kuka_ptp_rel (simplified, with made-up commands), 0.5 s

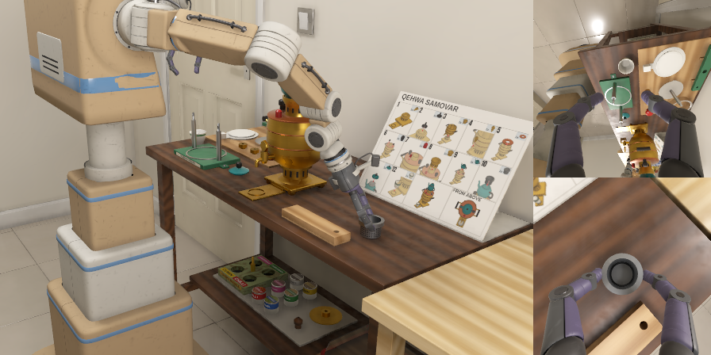R joints 85 69 -125 88 -35 -27 -121, 406 -589 822, 37 -34 -87, -68 -74 0, 54, tips 0 -35 146, 0 35 146. L joints 119 45 -121 85 -72 32 -57, 428 338 1030, -2 -25 -97, 99 -12 1, 56, tips 0 37 146, 0 -36 147. Torso joints 539. Base. Camera -539 -1492 1392, 55 76 -34, 82 -58 1

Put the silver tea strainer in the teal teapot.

R: PTP_REL {A1 2.85, A2 1.45, A3 1.13, A4 2.46, A5 -4.00, A6 -0.57, A7 0.45}
R: GRIP(38.3)
R: SET_thumb({thumb_x 0.0, thumb_y 5.8, thumb_z -2.3})
R: SET_index({index_x 0.0, index_y -6.2, index_z -2.6})
L: GRIP(56.4)
